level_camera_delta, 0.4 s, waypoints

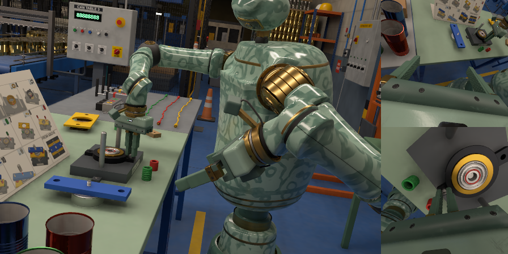R -134 409 1174, 1 100 1, -90 0 43, 11. L 50 254 673, -67 59 45, 47 -14 87, 110. Base. Camera 470, 3 25 97, 99 -13 0

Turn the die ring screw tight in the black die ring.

R498500499500600501497 L500500499 B500500500
